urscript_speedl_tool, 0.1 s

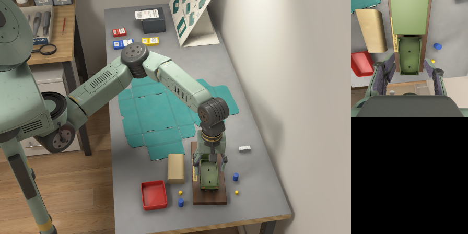R 92 1087 889, -1 100 -1, 100 1 0, 70. Base. Camera 1183, -1 69 72, 100 2 0

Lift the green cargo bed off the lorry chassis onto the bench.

speedl(in_tool([0.000, 0.001, 0.069, 0.00, 0.00, 0.00]), a=5)
rq_move(107)
set_base([0.000, 0.000, 0.00])
